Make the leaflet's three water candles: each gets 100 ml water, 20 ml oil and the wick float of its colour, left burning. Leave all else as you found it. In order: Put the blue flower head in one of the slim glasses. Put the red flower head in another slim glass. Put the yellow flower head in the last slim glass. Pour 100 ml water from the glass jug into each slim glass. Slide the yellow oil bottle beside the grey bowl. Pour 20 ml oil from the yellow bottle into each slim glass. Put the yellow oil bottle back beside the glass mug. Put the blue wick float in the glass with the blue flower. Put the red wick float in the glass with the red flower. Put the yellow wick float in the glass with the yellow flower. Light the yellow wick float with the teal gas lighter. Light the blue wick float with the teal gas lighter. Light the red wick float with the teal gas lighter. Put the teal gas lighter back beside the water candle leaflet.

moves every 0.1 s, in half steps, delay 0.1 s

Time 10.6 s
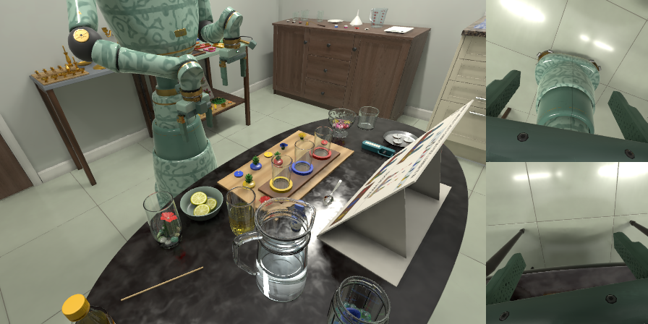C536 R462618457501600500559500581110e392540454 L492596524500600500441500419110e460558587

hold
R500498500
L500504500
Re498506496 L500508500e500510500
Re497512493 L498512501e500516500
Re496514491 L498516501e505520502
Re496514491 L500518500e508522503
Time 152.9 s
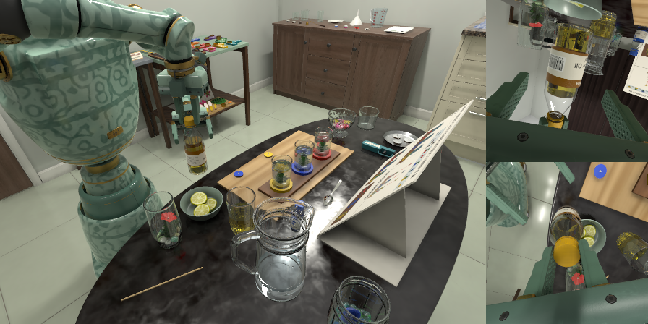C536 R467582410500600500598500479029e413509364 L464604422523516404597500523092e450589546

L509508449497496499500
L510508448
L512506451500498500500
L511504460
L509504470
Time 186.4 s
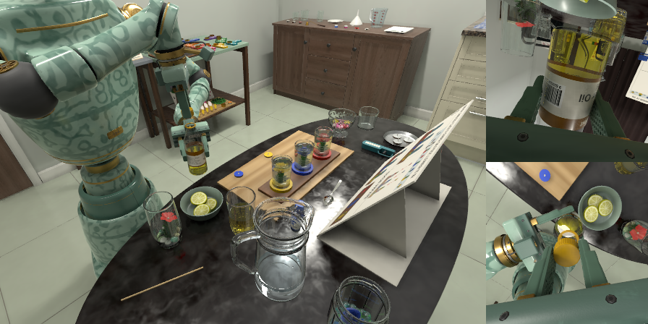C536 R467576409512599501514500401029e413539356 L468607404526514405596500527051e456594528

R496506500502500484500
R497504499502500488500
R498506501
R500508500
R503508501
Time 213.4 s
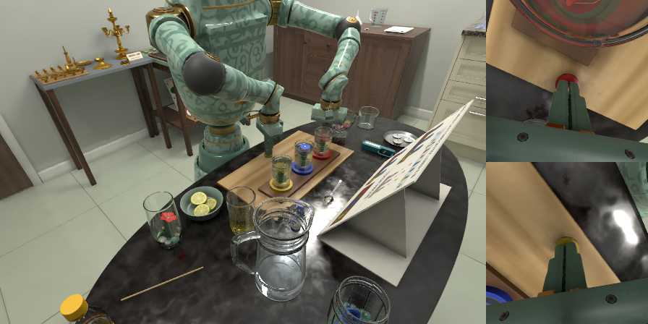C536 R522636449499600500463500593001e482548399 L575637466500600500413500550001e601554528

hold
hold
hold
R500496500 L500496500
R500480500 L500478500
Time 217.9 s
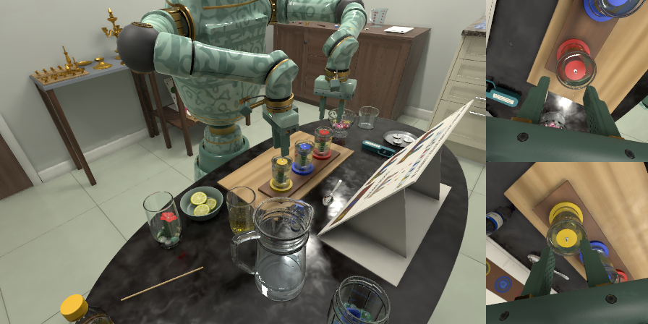C536 R527603404511599504462500593033e452531390 L572605445500600500415500553043e595536512

R479452496521494452516 L597506519500520500519e519510533
R476462495523494451500 L595516518500518500500
R476474495524492453500 L590528516499516498508
R480484493521494458500 L584548514499512498500
R484492494516496467500 L573562513499506498500
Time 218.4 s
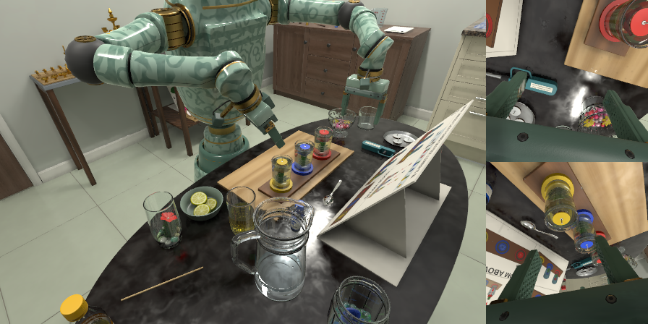C536 R521593403549584524456500590068e423537394 L598608450500600500426500567096e600541521

R488496497512496477500 L559568512
R490496498508498483503 L548566510499502498500
L535552505
R498498501501500497500 L522536501
L510518502
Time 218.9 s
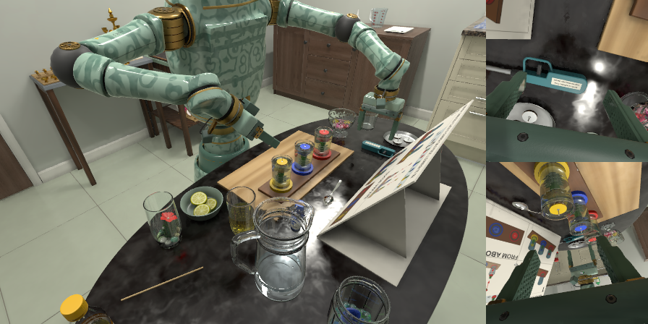C536 R519592401564570533454500589071e413540398 L613625452500600500428500570096e598552521

hold
hold
hold
L500500500
hold
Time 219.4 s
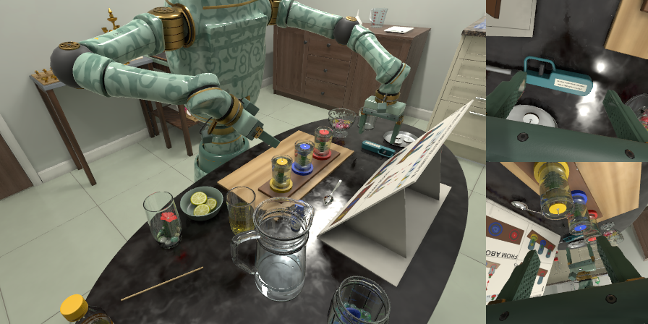C536 R518592402564569533454500589071e413540398 L614627453500600500428500570096e598553521

hold
hold
L498516501
L498532501
L498536501
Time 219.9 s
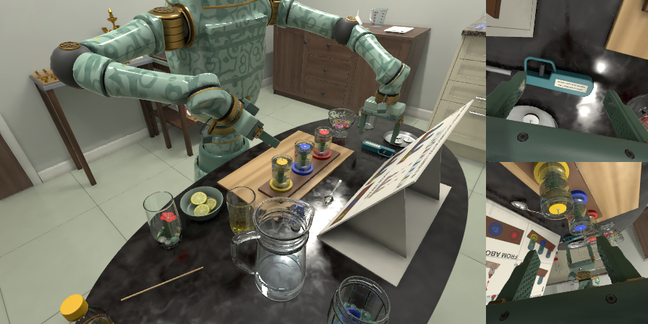C536 R518592402564569533454500589071e413540398 L615629453500600500428500570096e598554520

L501534502
L500530500
L499526503
L498524501
L500522500
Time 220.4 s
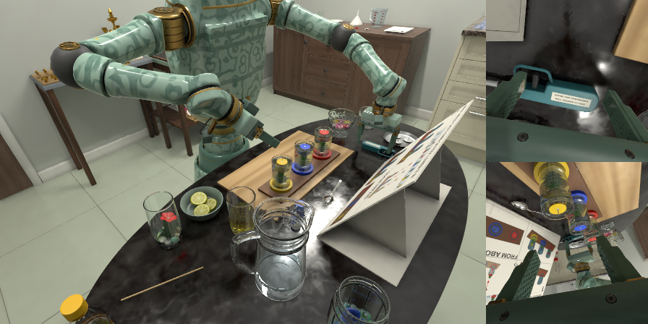C536 R519592402564570533454500589071e413540398 L614638453500600500428500570096e595559519

L500512500
hold
hold
hold
L501500502500500500497
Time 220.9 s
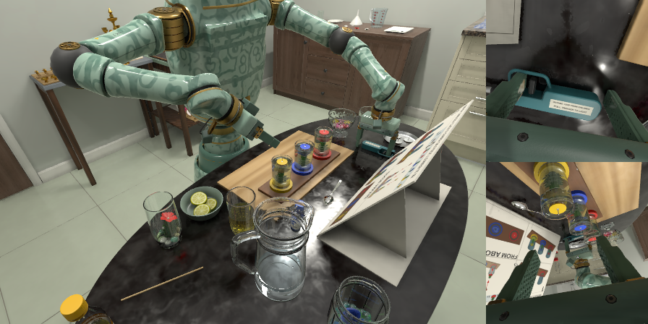C536 R519592402564570533454500589071e413540398 L614641453500600500428500570096e594561518

L500500500500500500496
hold
L498498501500500500497
hold
L501498502500500500497
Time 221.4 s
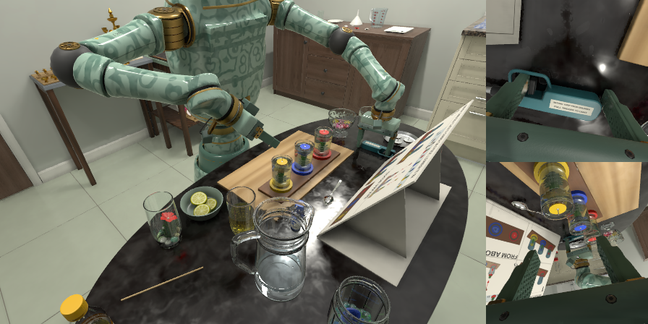C536 R519592402564570533454500589071e413540398 L614641453500600500428500570089e594561518

hold
hold
hold
hold
L500486500
